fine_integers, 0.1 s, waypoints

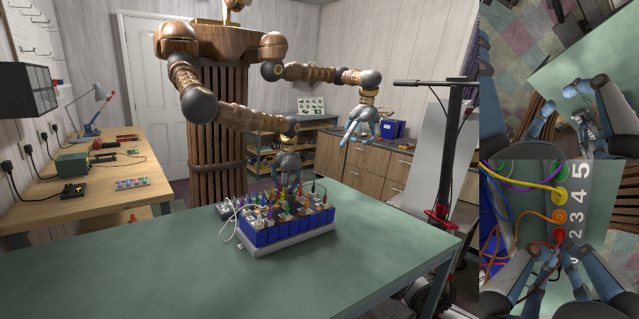R 439 102 64, 0 0 -100, -71 70 0, 6, tips 0 -12 179, 12 2 179, -1 14 178, -13 0 178. L 498 468 248, 0 0 -100, 99 17 0, 24, tips 0 22 163, 146 0 157, 0 -22 163, -146 0 158. Base. Camera 1189 -501 529, -84 42 -33, 45 90 1
43889,10217,6409,-12071,28954,33,585,0,-1190,17860,1234,150,17873,-56,1356,17817,-1316,-38,17831,49819,46826,24813,20195,24035,46,2421,0,2183,16298,14574,4,15729,18,-2198,16293,-14587,-9,15767,0,0,0

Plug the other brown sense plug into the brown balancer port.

43889,10217,6409,-12069,29038,-61,0,0,774,16618,-1634,27,15918,-46,-1323,16077,1439,-35,15992,49853,46846,24886,20115,23918,-86,2498,0,2226,16300,14526,4,15776,-10,-2364,16231,-14553,-9,15756,-3,3,0
